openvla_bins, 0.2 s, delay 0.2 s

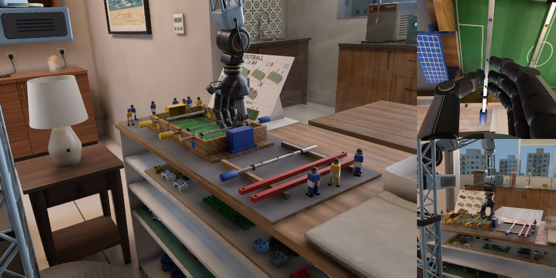R 83 -49 1186, 3 92 39, -54 -31 78, 2, tips 0 -14 175, 30 12 178, 0 11 178, -30 11 178. Base. Camera 420, -6 -94 -32

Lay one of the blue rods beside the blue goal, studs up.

128 129 128 128 128 128 0 128 128 128 128 128 128 128 128 128 128 128 128 128 128 128
